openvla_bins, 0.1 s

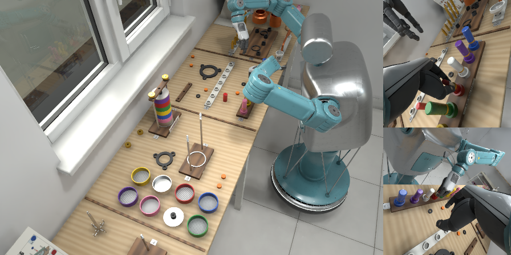R 266 -411 1631, 6 65 76, 18 74 -65, 25, tips 15 19 124, 15 74 125, 7 44 74. L 327 -230 1624, 5 64 77, 51 65 -57, 1, tips 17 -37 123, 16 -60 124, 7 -45 63. Base. Camera 1177, -5 -64 -76

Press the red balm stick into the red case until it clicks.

128 128 128 128 128 128 66 128 128 128 128 128 128 128 128 128 128 128 127 128 128 128 0 128 134 130 127 122 130 128 128 128 128 128 128
